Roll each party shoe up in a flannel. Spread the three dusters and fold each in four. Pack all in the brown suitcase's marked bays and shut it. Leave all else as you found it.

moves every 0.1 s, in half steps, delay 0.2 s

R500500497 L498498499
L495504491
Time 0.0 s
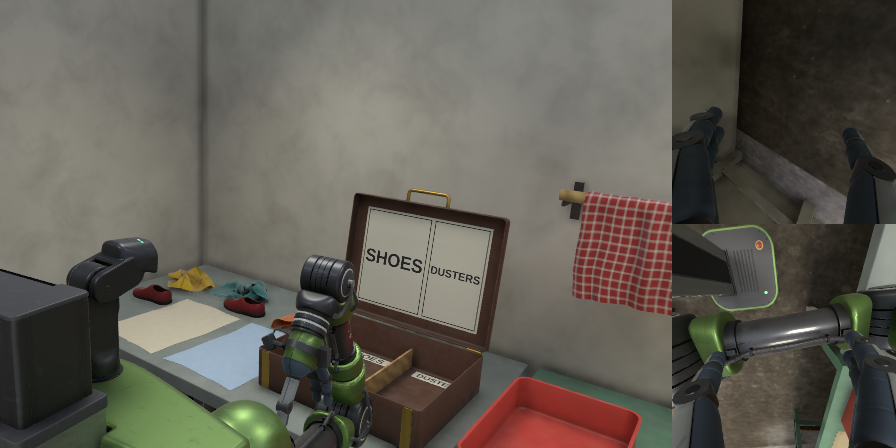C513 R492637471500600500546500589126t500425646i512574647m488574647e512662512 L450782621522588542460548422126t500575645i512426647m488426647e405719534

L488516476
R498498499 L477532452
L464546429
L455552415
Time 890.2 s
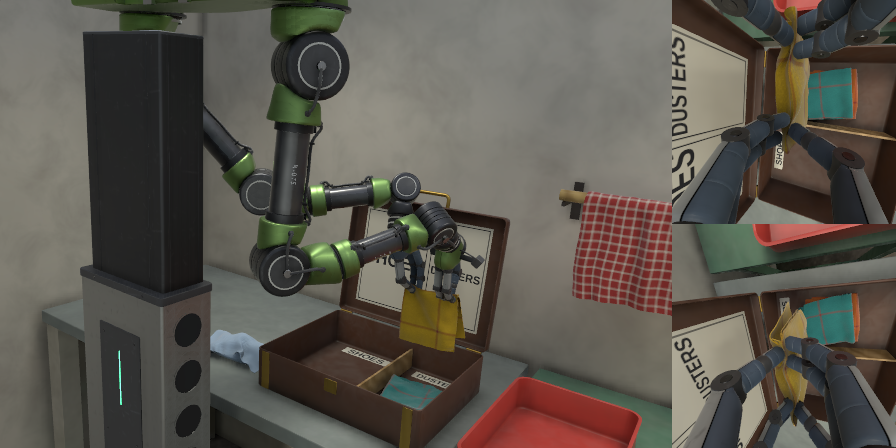C513 R573618578515596526444529423000t500492646i512509647m488509647e476587520 L554618592535593510444530423001t500513645i512498647m488492646e458565593

hold
hold
hold
hold
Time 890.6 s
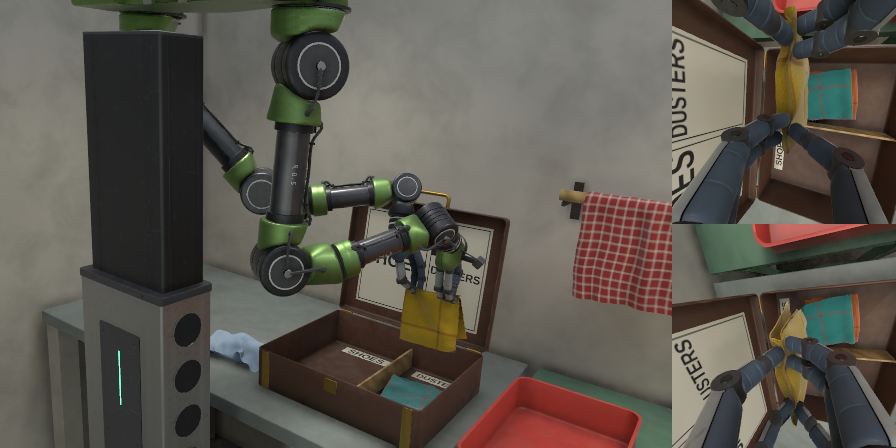C513 R574618577514596526444529423000t500492646i512509647m488509647e476587520 L555618591535593510444530423001t500513645i512498647m488492646e459564593

hold
hold
hold
R498500499
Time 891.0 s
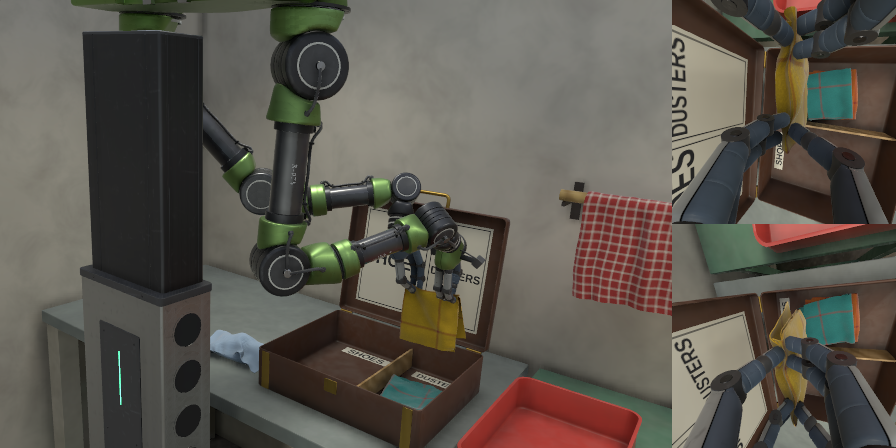C513 R574618578515596526444529423000t500492646i512509647m488509647e476587520 L554618592535593510444530423001t500513645i512498647m488492646e459564593

R498508499e502510501 L498508499e503508500
R497524500e502526501 L496524499e503524500
R496542499e502542501 L496544499e502540501
R497556500e500550500 L496556499e502548501
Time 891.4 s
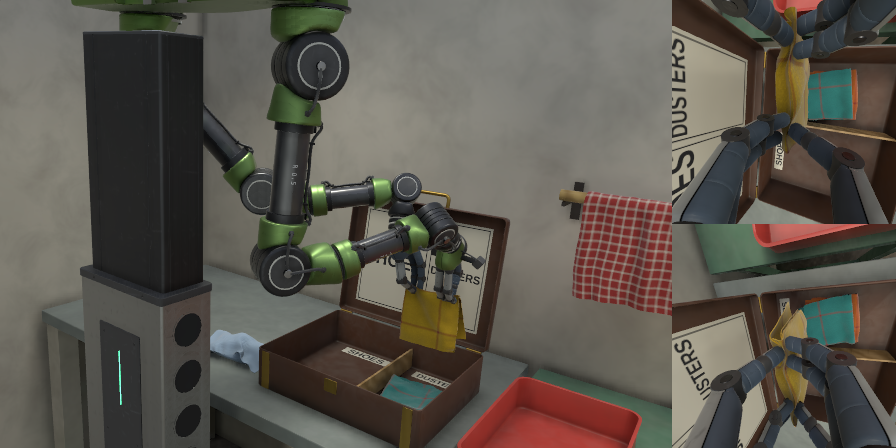C513 R574619578515596526444529423000t500492646i512509647m488509647e476587520 L555618592535593510444530423001t500513645i512498647m488492646e459564593

R498558499e500552500 L497558500e502550501
R498554499e502552501 L497554500e502550501
R497542498e502552501 L497542500e503550500
R496524499e504540501 L496524499e503536500
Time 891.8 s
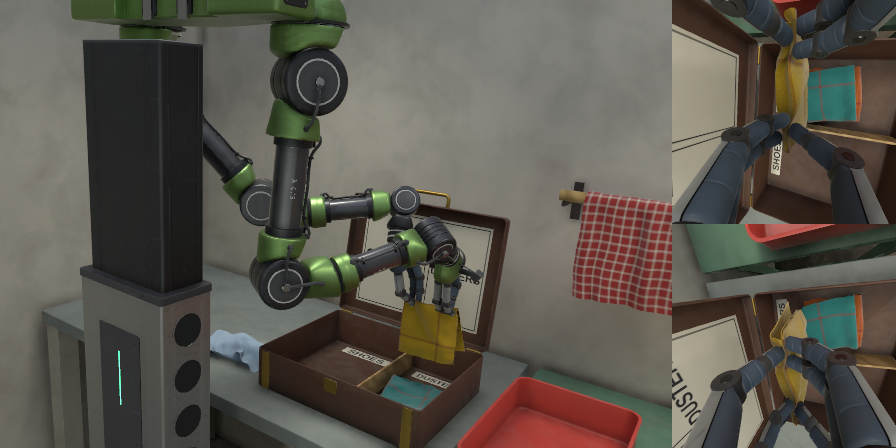C513 R574627578514596526444529423000t500492646i512509647m488509647e476595520 L555627592535593510444530423001t500513645i512498647m488492646e459572593

hold
hold
hold
hold
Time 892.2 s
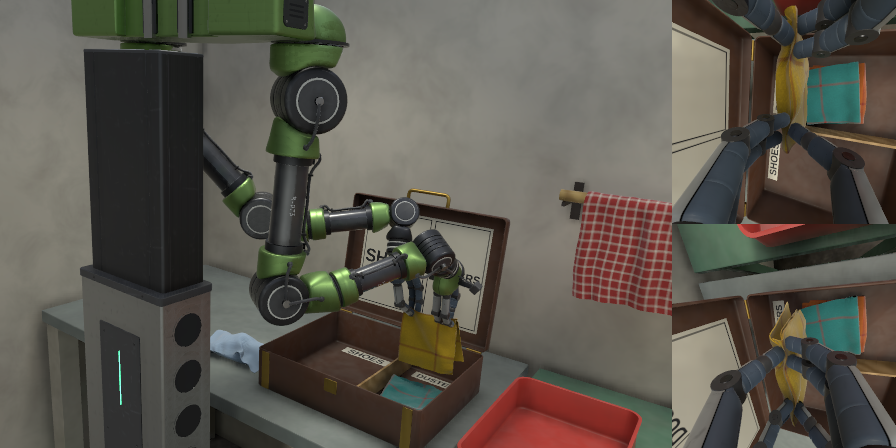C513 R574633578515596526444529423000t500492646i512509647m488509647e476602520 L555633592535593510444530423001t500513645i512498647m488492646e459579593

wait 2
R504500508 L504500508
R511502516 L509502515500502497500
R517506523500500497500 L514506524
R519510527 L518512529
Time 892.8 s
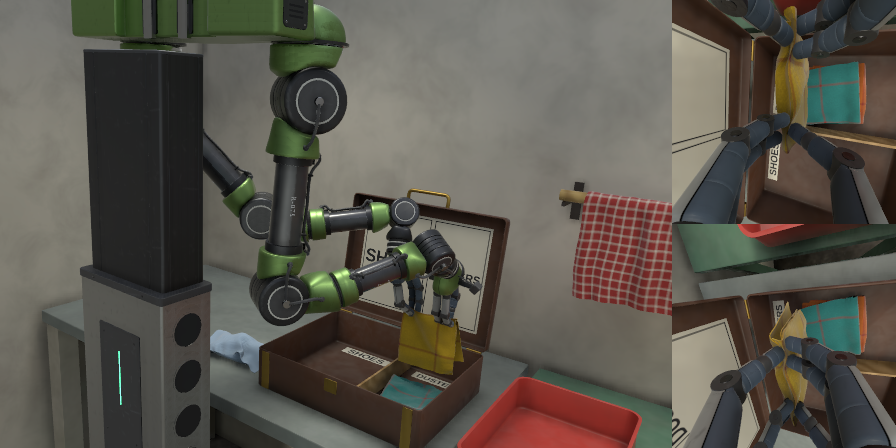C513 R574633578515596526444529423000t500492646i512509647m488509647e476602520 L555633592535593510444530423001t500513645i512498647m488492646e459579593

R520516530 L520516530498500499500
R520518530 L520518530
R519522527 L518522529
R518524526 L516524528
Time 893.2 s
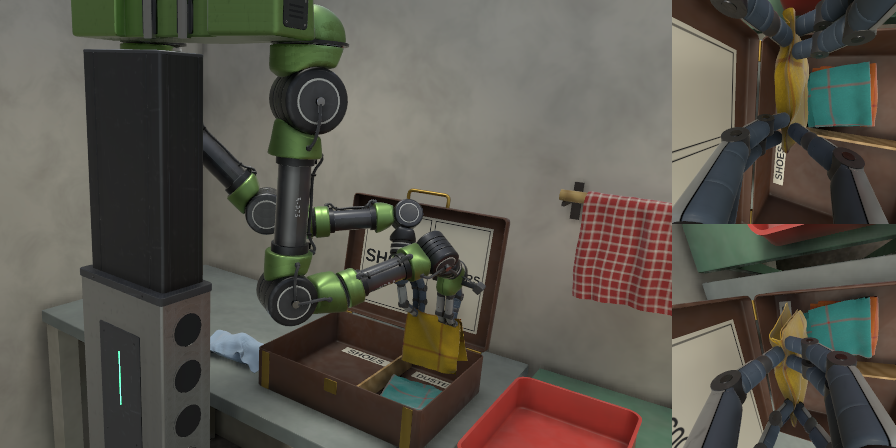C513 R578635582515596525444530423000t500492646i512509647m488509647e481602522 L558635596536593510444530423001t500513645i512498647m488492646e462576596

R516526522 L513528525
R514528521 L511528521
R509528517 L509528517
R507524513 L506524512
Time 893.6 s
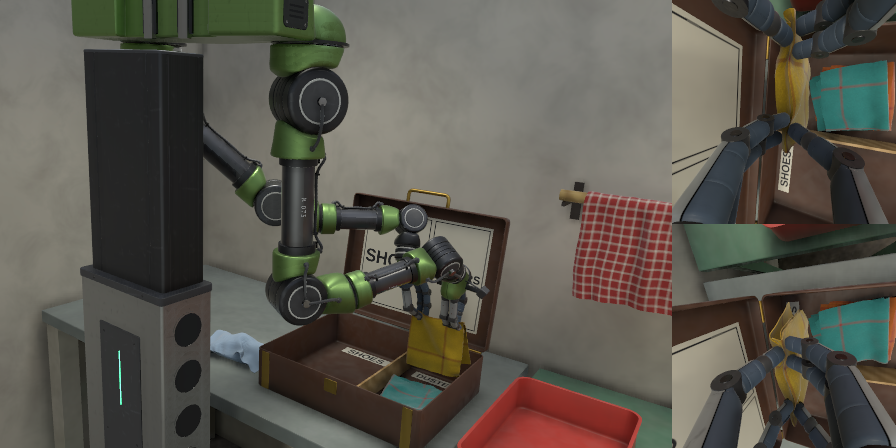C513 R581639587515595525444530423000t500492646i512509647m488509647e485602523 L562640601536593509444530423001t500513645i512498647m488492646e466571598

R502516507 L502514507
hold
hold
hold
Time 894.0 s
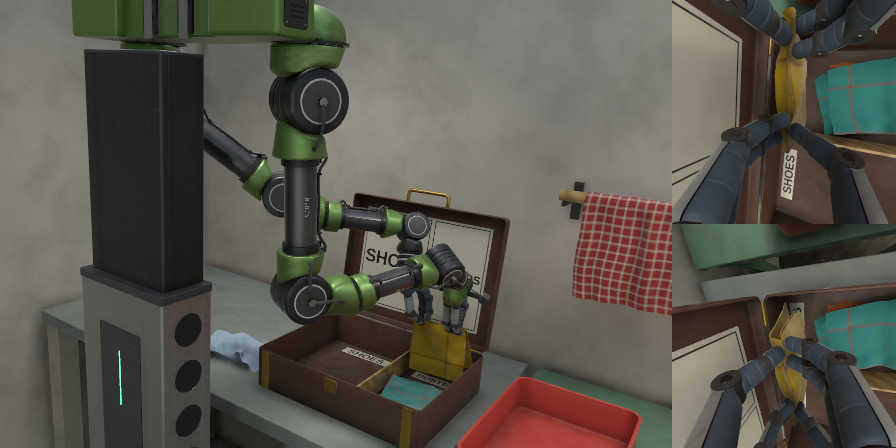C513 R583644590515595525444530422000t500492646i512509647m488509647e487602524 L564644604536593509444530423001t500513645i512498647m488492646e470566600

hold
hold
L497498500
hold
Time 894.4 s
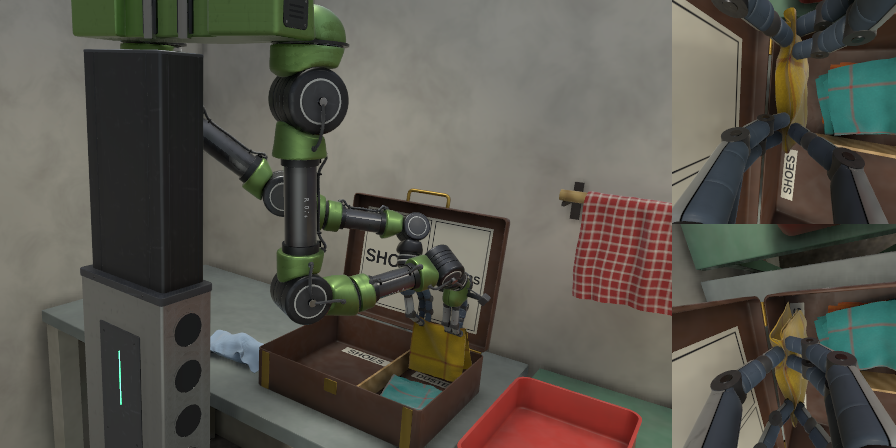C513 R583644590516595525444530423000t500492646i512509647m488509647e487602524 L564644604536593509444530423001t500513645i512498647m488492646e470566600

hold
hold
R492502494 L491502493
R489508489498502499500 L484508488
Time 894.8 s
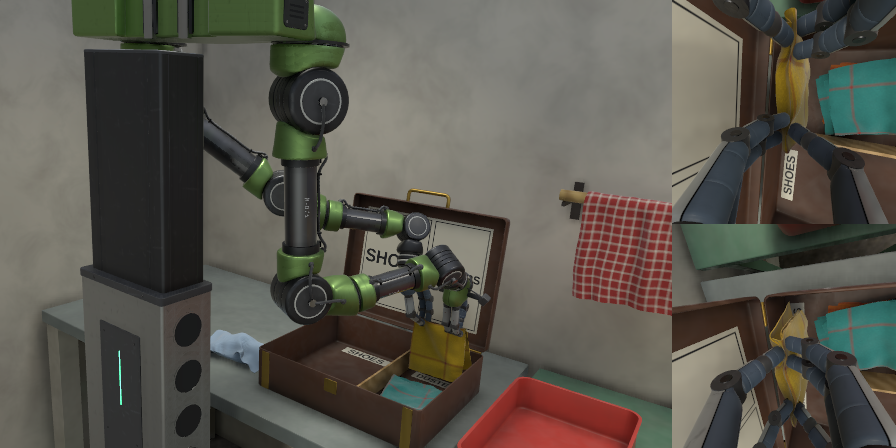C513 R583644590516595525444530423000t500492646i512509647m488509647e487602524 L564644604536593509444530423001t500513645i512498647m488492646e471566600

R485514481 L479514481
R482516478 L479516478
R480518474 L478518473
R478520473 L476520472
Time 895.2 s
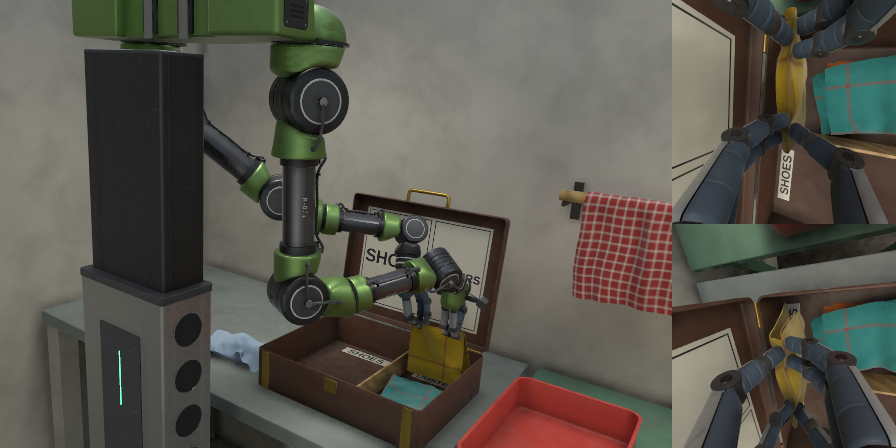C513 R582646588516596525444529423000t500492646i512509647m488509647e485602523 L562646602536593509444530423001t500513645i512498647m488492646e469568599

R478522470 L475524470
R476524469 L475526470
R474528468 L473526469
R474528468 L473526466
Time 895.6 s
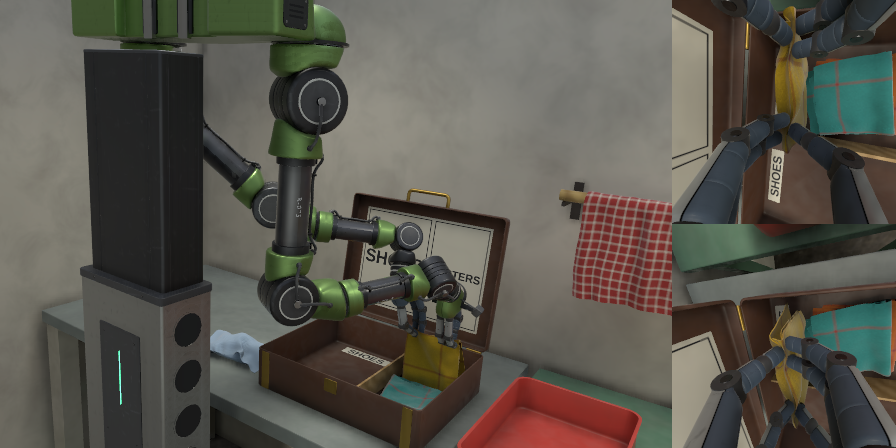C513 R578650583516596525444529423000t500492646i512509647m488509647e481602522 L559650597536593509444530423001t500513645i512498647m488492646e465573597

R473530466 L473528466
R474528465 L473530466
R474530465 L473530466
R476530466 L473530466499500502500
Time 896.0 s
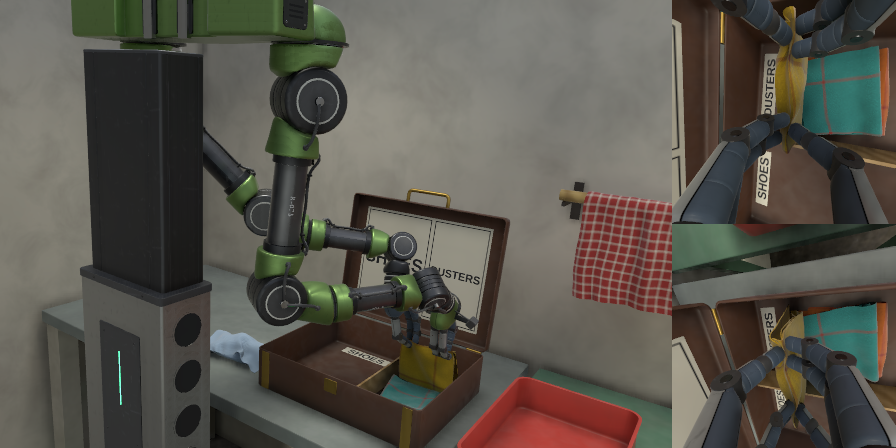C513 R574655577516596525444530423000t500492646i512509647m488509647e475602520 L555655592536593509444530423001t500513645i512498647m488492646e461577594

R474530468499500502500 L474530468
R477530467 L476528469
R478528470 L476528469
R478526470 L476526472
